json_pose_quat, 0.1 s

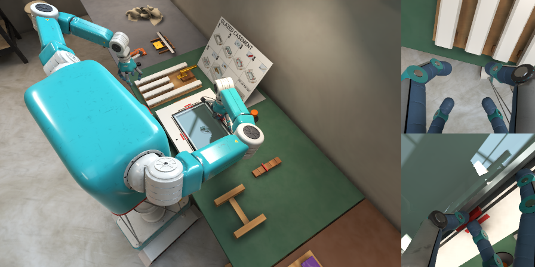R 488 -67 51, 1 -1 -100, 98 -21 1, 0, tips 0 -7 122, 76 0 122, 0 6 123, -79 0 120. L 293 388 105, 1 -1 -100, 75 -66 1, 58, tips 0 36 123, 35 0 123, 0 -36 123, -35 0 123. Base. Camera -37 -491 967, 36 39 -85, 74 -67 1
{"right": {"position": [0.488, -0.067, 0.051], "rotation": [0.008, 0.777, 0.629, 0.002], "gripper": 0.000, "thumb": [0.000, -0.007, 0.122], "index": [0.076, 0.000, 0.122], "middle": [0.000, 0.006, 0.123], "ring": [-0.079, 0.000, 0.120]}, "left": {"position": [0.293, 0.388, 0.105], "rotation": [0.004, 0.912, 0.409, 0.002], "gripper": 0.058, "thumb": [0.000, 0.036, 0.123], "index": [0.035, 0.000, 0.123], "middle": [0.000, -0.036, 0.123], "ring": [-0.035, 0.000, 0.123]}, "base": [0.000, 0.000, 0.000]}

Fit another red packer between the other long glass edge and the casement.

{"right": {"middle": [0.000, 0.005, 0.122], "ring": [-0.079, 0.000, 0.121]}, "left": {"thumb": [0.000, 0.035, 0.124], "middle": [0.000, -0.035, 0.124], "ring": [-0.036, 0.000, 0.123]}}
